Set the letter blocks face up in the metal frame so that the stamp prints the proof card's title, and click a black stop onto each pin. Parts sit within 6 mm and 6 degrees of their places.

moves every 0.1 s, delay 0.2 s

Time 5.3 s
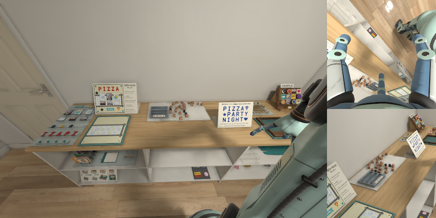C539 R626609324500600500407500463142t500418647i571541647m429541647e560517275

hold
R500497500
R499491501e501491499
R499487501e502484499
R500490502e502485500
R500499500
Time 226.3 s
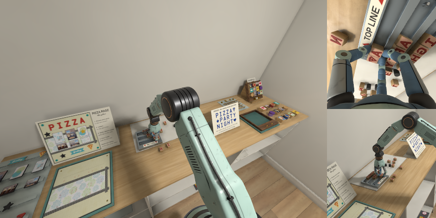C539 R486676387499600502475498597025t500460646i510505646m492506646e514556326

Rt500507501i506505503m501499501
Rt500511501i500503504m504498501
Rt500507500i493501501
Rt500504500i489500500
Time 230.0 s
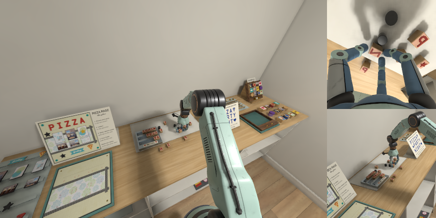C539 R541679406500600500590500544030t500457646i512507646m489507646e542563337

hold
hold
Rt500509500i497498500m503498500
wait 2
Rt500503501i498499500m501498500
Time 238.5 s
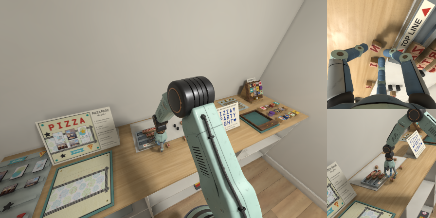C539 R497675367500600500484500599031t500457646i512507647m488507647e519544317

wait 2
R501504500
R502508499
R502512499
R500512500500501500500
R500510500
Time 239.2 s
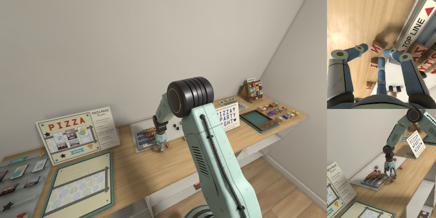C539 R497677366500600500484500599031t500457646i512507647m488507647e518546319

R500507500
hold
hold
hold
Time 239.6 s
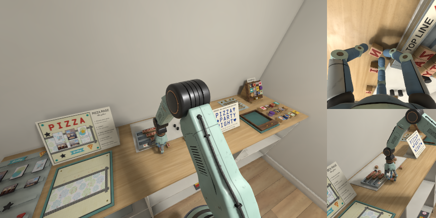C539 R497681366500600500485500599031t500457646i512507647m488507647e518548320

Rt500509501i497498500m503498500
hold
Rt500507500m503498500
Rt500503500
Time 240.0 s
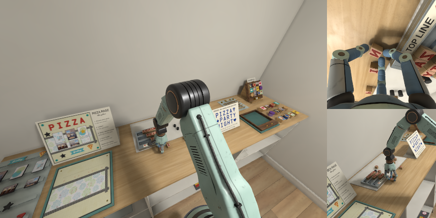C539 R497681366500600500485500599024t500463647i510506647m490506647e518548320

Rt500505499i498499499m503497499
Rt500506498i497498499m504496499
Rt500508498i497497499m504495498
Rt500508498i497496499
Rt500509497i497495498m503494497
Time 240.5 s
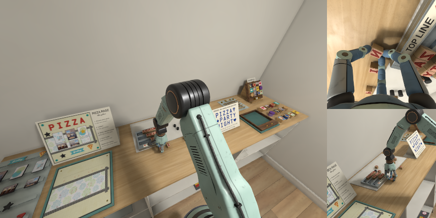C539 R497681366500600500485500599021t500465647i508506647m492506647e518548320

Ri498495498m502494496
hold
hold
R500492500
